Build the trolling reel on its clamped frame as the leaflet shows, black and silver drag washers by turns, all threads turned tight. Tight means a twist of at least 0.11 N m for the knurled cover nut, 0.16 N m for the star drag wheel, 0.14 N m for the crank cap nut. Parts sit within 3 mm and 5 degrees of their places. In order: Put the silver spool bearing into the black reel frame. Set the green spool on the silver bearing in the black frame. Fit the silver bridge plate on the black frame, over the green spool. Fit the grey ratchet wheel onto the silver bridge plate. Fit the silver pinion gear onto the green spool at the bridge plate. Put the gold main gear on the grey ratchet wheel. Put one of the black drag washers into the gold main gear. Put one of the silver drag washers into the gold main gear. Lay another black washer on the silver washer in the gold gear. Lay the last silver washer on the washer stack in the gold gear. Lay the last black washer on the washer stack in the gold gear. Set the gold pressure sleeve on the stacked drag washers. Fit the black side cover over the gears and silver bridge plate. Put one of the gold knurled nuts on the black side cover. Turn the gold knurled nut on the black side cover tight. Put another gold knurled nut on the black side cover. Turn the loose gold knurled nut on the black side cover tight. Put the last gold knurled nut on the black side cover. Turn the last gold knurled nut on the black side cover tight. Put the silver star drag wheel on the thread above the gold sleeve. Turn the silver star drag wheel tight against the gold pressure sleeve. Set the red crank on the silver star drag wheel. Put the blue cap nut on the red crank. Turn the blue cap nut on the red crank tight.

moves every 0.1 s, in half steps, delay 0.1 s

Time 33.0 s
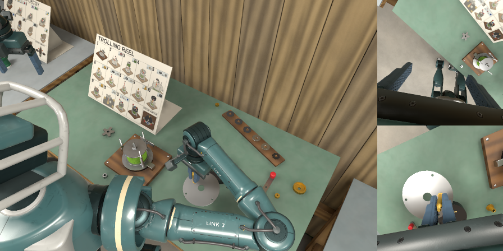C550 R490711373496600497417498556009e539667317 L364648428500600500599500489110e314612376

R415462559498410494500
R411466558496408495500
R406468558495408493500e451450652
R404472558493410494500e435454643
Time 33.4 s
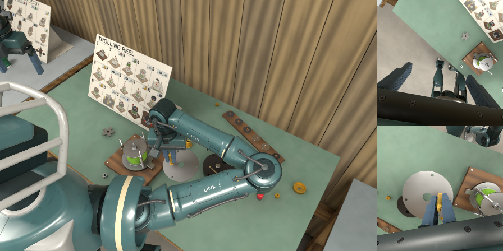C550 R472704385504600495400503492009e533657349 L364648428500600500599500489110e314612376

R400474560492412495500e418460636
R396480559490416497500e407468623
R390488559489420498500
R398504552490432497500
